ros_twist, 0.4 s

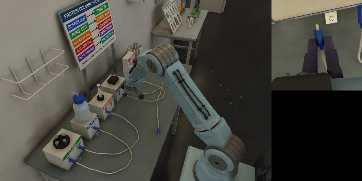R 606 -284 56, 38 -13 -92, 1 -99 14, 12. Base. Camera 192 491 821, 31 -70 -64, -92 -39 -2

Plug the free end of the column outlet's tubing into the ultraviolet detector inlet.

twist: {linear: {x: 0.026, y: 0.006, z: -0.002}, angular: {x: 0.00, y: 0.00, z: 0.00}}
gripper: {position: 0.000}
cmd_vel: {linear: {x: 0.000, y: 0.000}, angular: {z: 0.000}}
